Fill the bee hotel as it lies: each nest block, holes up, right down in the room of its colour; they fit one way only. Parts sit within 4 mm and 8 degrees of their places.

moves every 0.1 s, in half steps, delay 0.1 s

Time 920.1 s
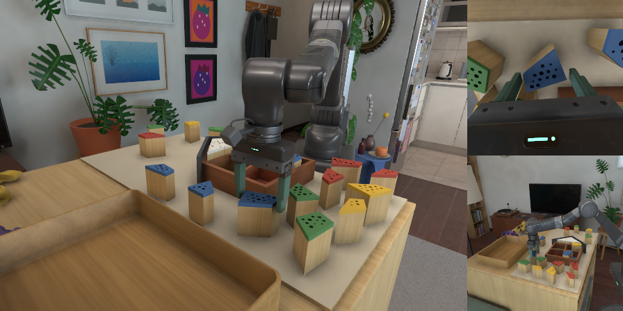C520 R512568379501600499422501562084e559479453

R500498502500500502460
R502498502500500500460
hold
hold
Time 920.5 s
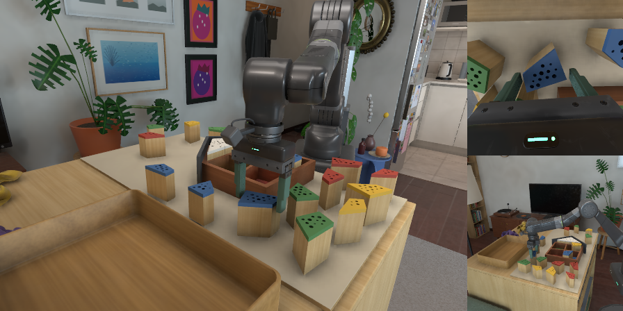C520 R512568379500600500422500562075e559479453

R500500502500500500490
R500500502500500500490
R500500502500500500490
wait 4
R503478512500494500500
R506454525500486500500
R512422553500470500500
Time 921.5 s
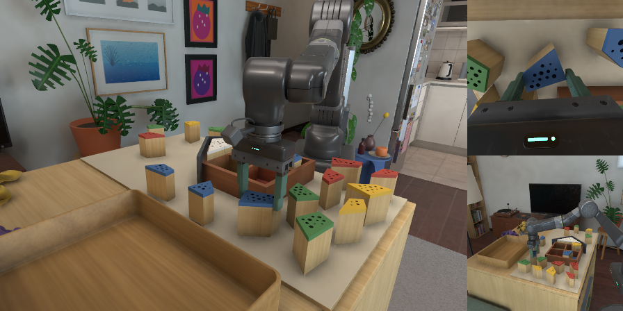C520 R512567379500600500421500561071e560479454

R519406578500454500500
R524402599500444500500
R526414609500438500500
R525444611500434500500
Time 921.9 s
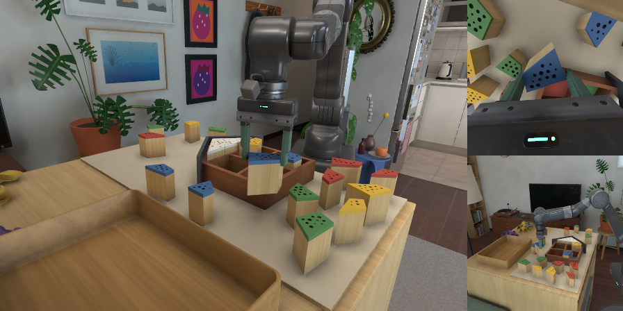C520 R516547398500600499404500528071e567459475

R525474611502434500500
R525492611502434500500
R525498611502434500500
R525506609500436500500
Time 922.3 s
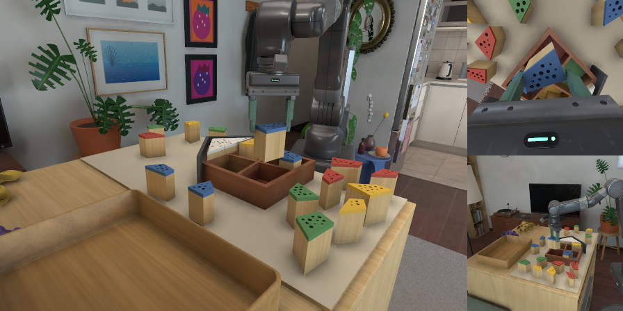C520 R521541422501600499402501478071e573449494

R524512599500440502500
R519516576500456502500
R513516548502472500500
R505510523502486500500
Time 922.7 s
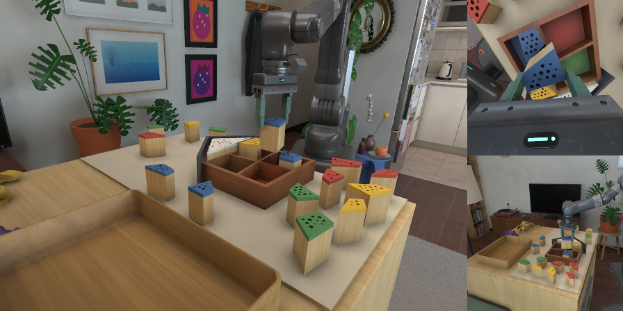C520 R525544441500600499418500443071e578445505

hold
hold
hold
hold
R502502500
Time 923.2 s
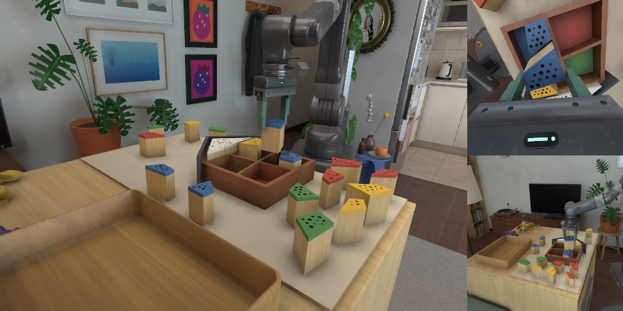C520 R525545442500600500420500440071e578445506

R502508498500502498500
R502516500
R500522502
R502524502
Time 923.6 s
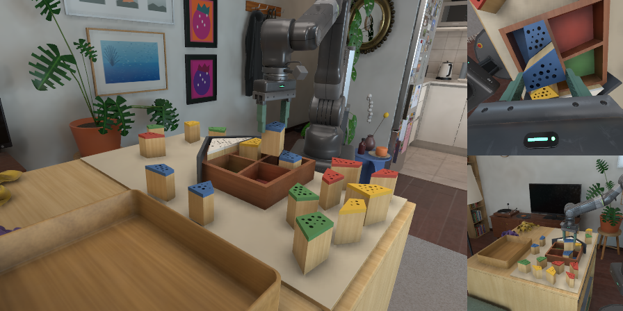C520 R525549442501600500419501441071e577445504

R506526499
R506526499
R502526502
R500532502
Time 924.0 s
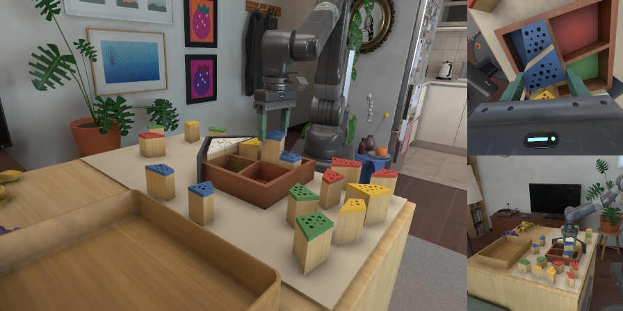C520 R526554442501600500419501441071e576446502

R500540500498500500500
R500542500
R498536500
R498526502
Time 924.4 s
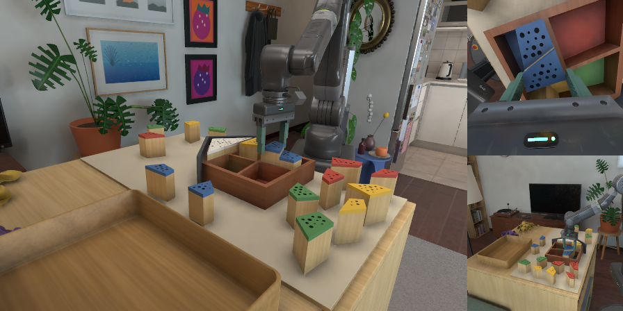C520 R526564442501600500420500441071e573448497

R500516502
R500506500
hold
hold
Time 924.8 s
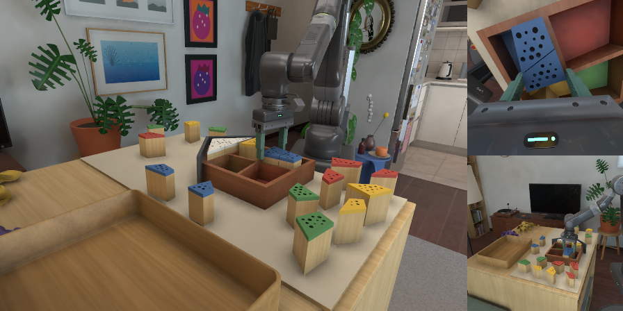C520 R525566442501600500419500441071e572448495

R500500500500500500510
R500500500500500500505
hold
hold
hold
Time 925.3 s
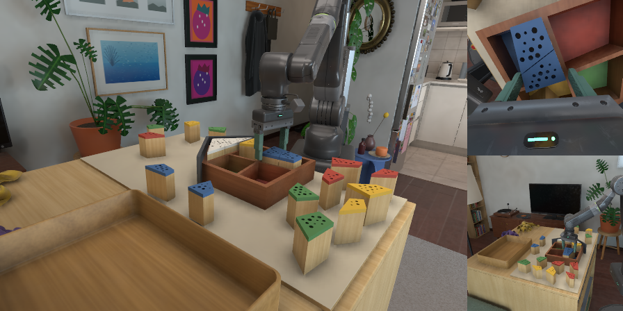C520 R525566441501600500420501441081e572449495

hold
hold
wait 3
R502480502
R500462502
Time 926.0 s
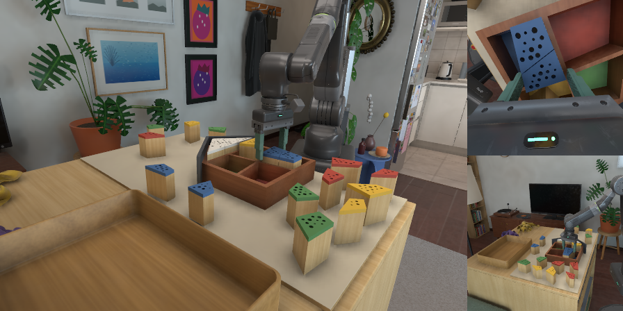C520 R525566442501600500419501441076e572449495

R498452500500502500500
R489458498500506500513
R464474486500516500500
R437490475500530500500
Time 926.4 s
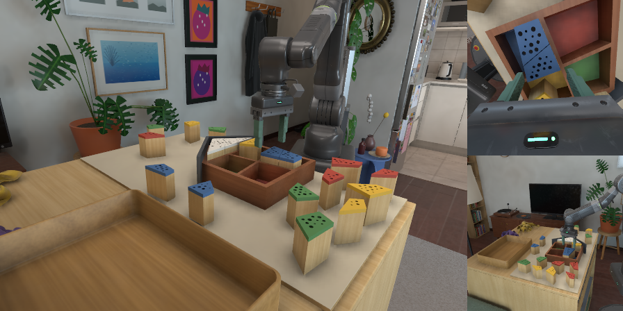C520 R523557441501600500417500444076e574447499

R413500466500542500500
R397500460500550500500
R392500457500552500500
R392500457500552502500
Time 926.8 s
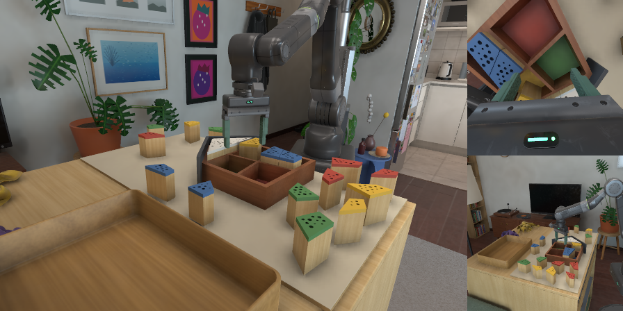C520 R503556432501600500404501473089e564452490

R392500459500552502500
R392498459500552502500
R392498459500552502500
R392500457498552502500
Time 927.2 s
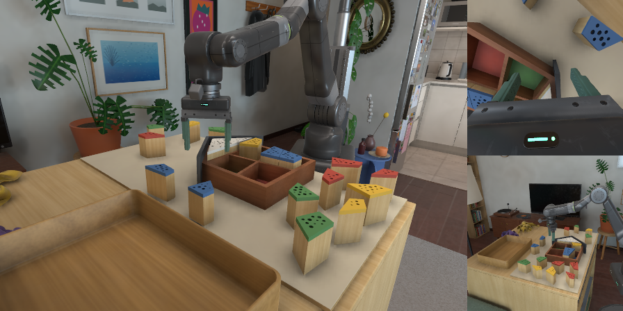C520 R480556423501600501401500513089e549464479

R394512458498550500500
R403522462498546500500
R430526473500534502500
R457522483500522502500
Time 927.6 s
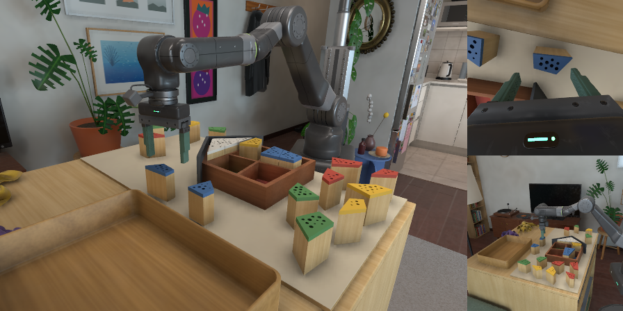C520 R457560414501600500412501547089e533482468

R482512492
hold
hold
hold
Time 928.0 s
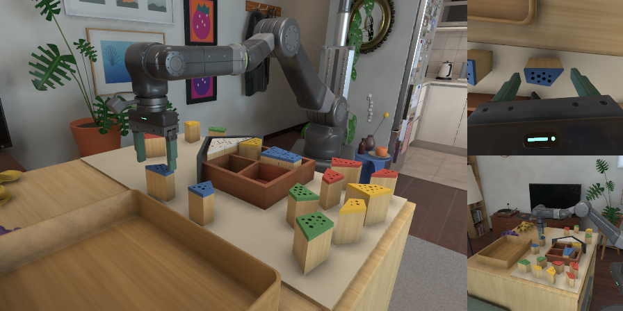C520 R453563412500600500415500553089e528489465

hold
R502498502500502500500
R502508502
R504526499498500500500
R503530497
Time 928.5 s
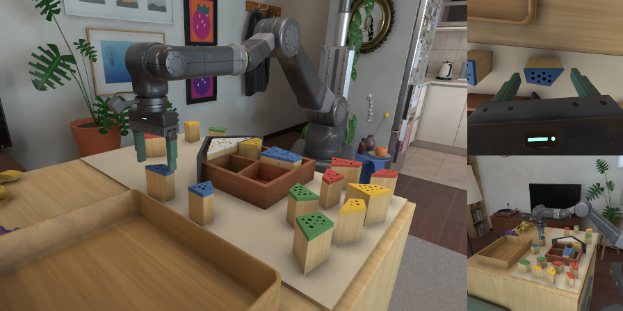C520 R453563412500600500416500553089e528489465

R502518500
R502506502
hold
hold
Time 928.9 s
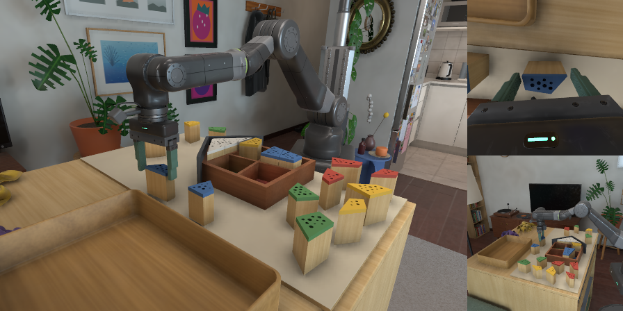C520 R453568412500600500415500553089e527490465

R502498502500500502460
R502498502500500502460
R504498499500500500460
hold
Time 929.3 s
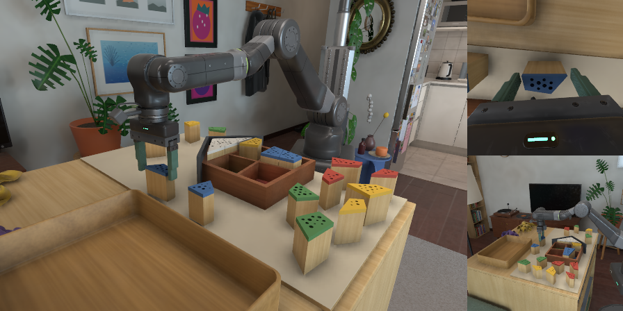C520 R453568412500600500415500553084e528490465

R502498502500500500460
R502498502500500500490
R502498502500500500490
R502498502500500500490
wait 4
R513478505500488500500
R527452512500474500500
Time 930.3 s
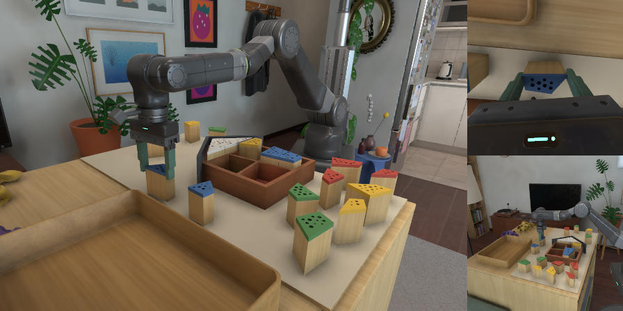C520 R454568412500600500415500552073e528490464

R548422520500456500500
R564406529500440500500
R575402532500428500500
R577414534500424500500
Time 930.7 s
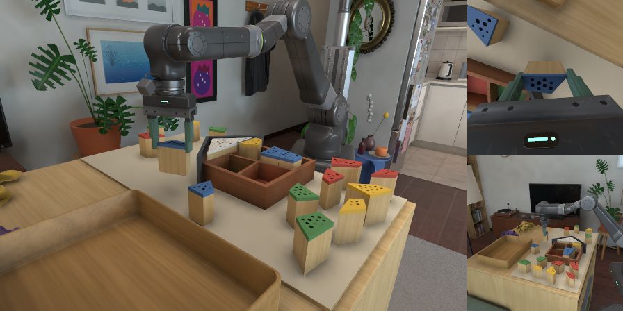C520 R464551416500600499402500517073e536477470

R579446532500424500500
R579476533502424500500
R579492533502424500500
R577496534500424500500
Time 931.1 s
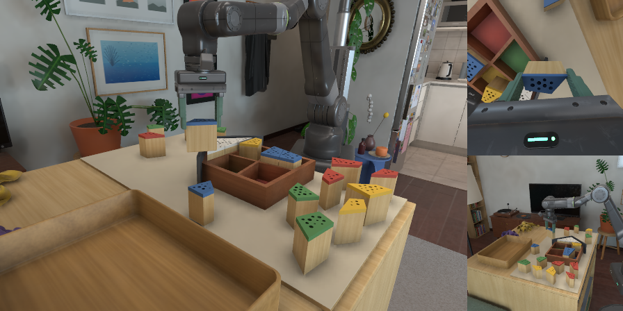C520 R483542425500600500411500454073e552460483

R577496534500424500500
R577496534500422500500
R577498534500422500500
R577498534502424500500
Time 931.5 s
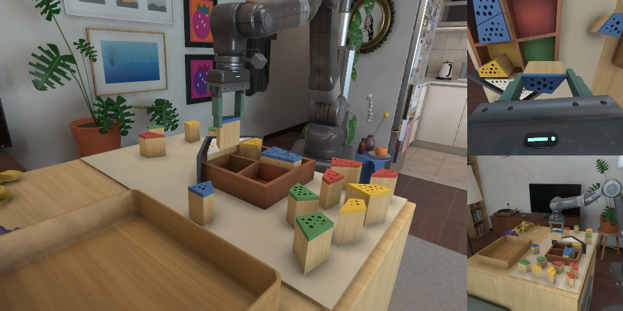C520 R497541431500600499445499416073e561453490

R577498534502424500500
R577498534500424498500
R577498534500424498500
R577496534500424500500
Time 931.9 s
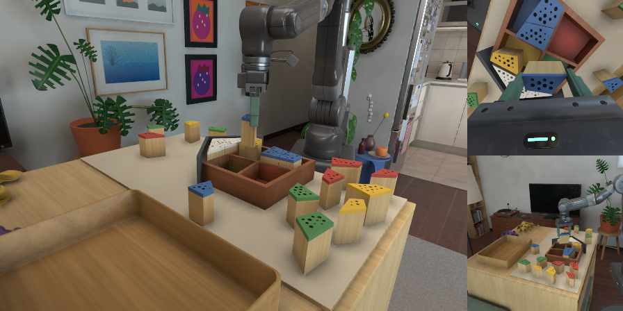C520 R514541438500600500500500400073e571447499

R577498534500424500500
R577500534500424500500
R573506533500426500500
R568512530500432500500
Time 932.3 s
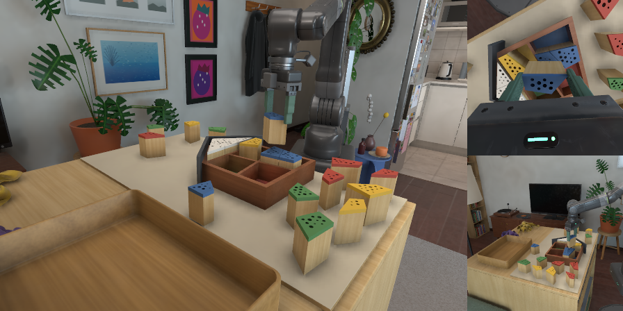C520 R531542446500600500555500416073e581444510

R552516523502448498500
R532516515502468498500
R514510507500484500500
hold
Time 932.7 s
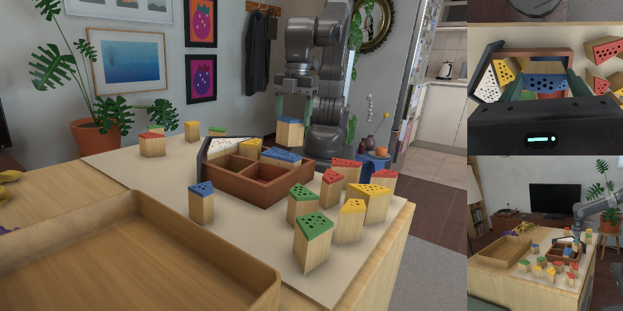C520 R540545450500600501580500439073e585442517

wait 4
R500500500
hold
R500500500
hold
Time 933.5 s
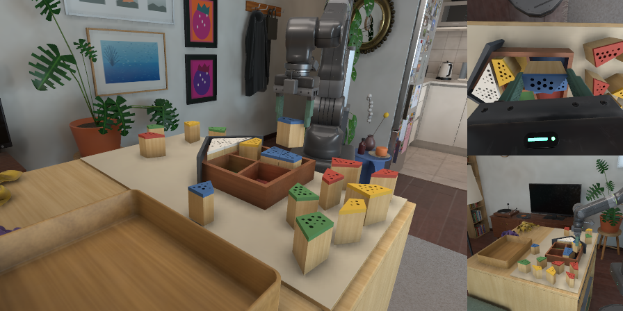C520 R540545450500600500580500440073e585442517

hold
R500504502500502498500
R498508502
R498516500
R500522500
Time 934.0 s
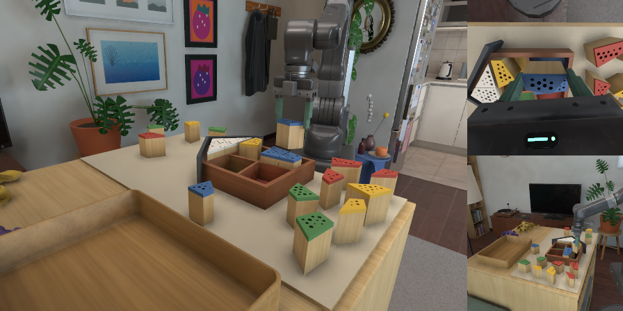C520 R540547450501600500580499440073e585442516

R500526500
R498526498
R498526498
R500526500
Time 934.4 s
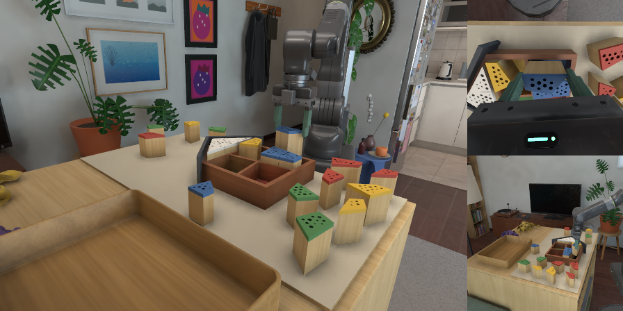C520 R540553450501600500580499440073e584443513

R500532502
R499540504
R497542507
R499538506
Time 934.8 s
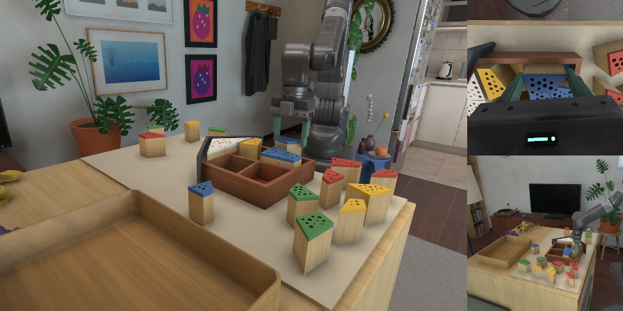C520 R539561450501600500580499440073e582444509

R501528504
R500516502
hold
hold
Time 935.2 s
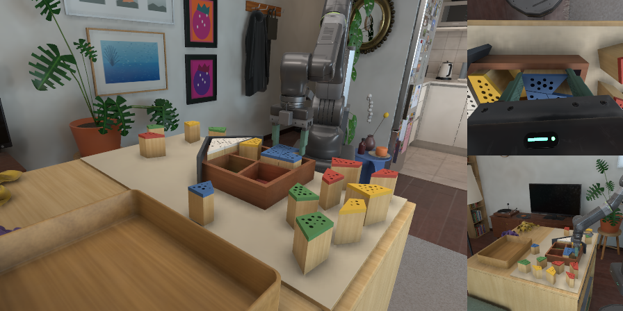C520 R539566450501600500580499440073e580445505

R500500502500500500510
R500500502500500500505
hold
hold
R500500500
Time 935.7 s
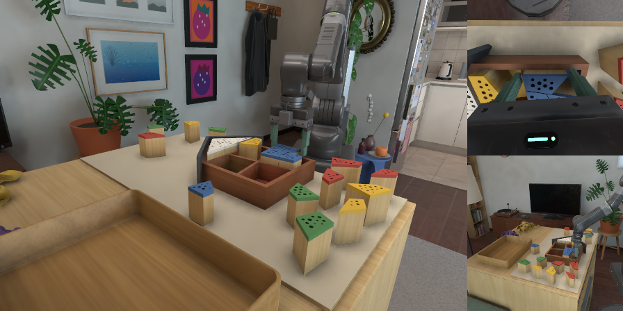C520 R539566451501600500580499440083e580445505

hold
hold
hold
R500480500500502500500
R497460497500506500500
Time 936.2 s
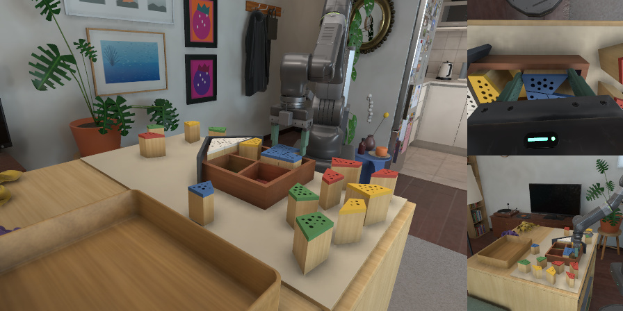C520 R539566451501600500580499440078e580445505

R484452483500520500500
R465456465500538500486
R444474443500560500500
R430492427500578500500
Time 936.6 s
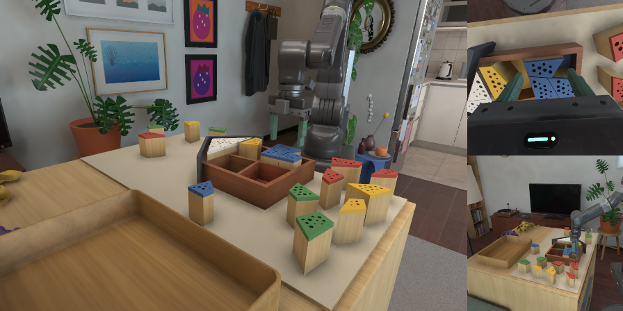C520 R535557446501600500569499428078e580444506

R422500419502588500500
R420500418500590502500
R420500418500588502500
R422500419498588500500
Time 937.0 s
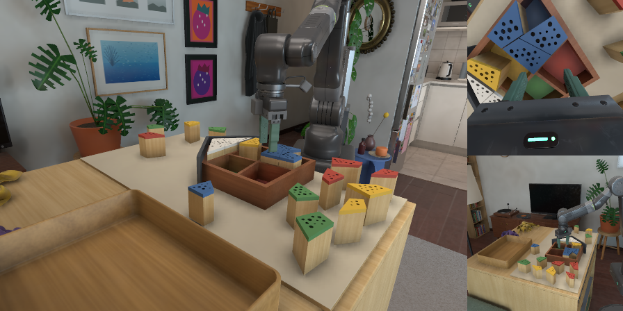C520 R519556429501600500513500401064e570451490

R422500419498590500500
R422498419500590502500
R422498419500588502500
R424502419498588502500
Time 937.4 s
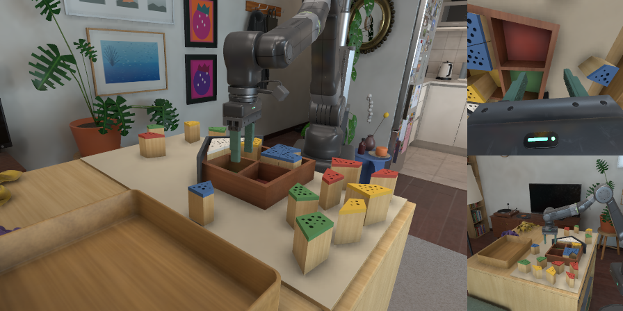C520 R500556408501600501441501419064e555466471

R425512422498586500500
R430520427500580500500
R449526446500560500500
R470524466498538502500
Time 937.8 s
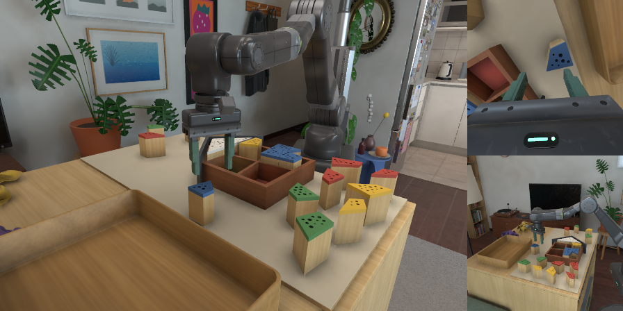C520 R486559393501600501407501462064e547479460

R487512487498520502500
hold
hold
hold
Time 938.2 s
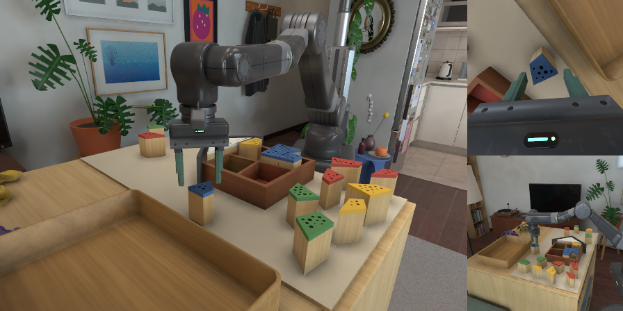C520 R481563389500600501402500480064e543486455

hold
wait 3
R504498501
hold
hold
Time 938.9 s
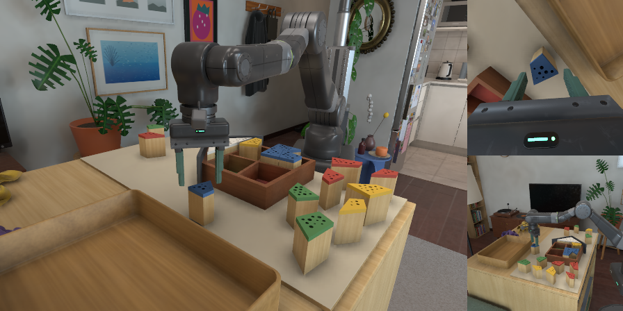C520 R482562389500600500402500480064e544486456

R500498502
R500504502
R500516502
R500520502500498500500
hold
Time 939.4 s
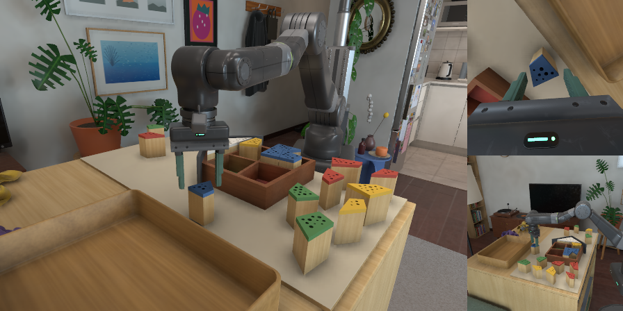C520 R481565389500600500402500479064e543487455

hold
R502496502498500500460
R502498502498500500460
R502498502500500500460
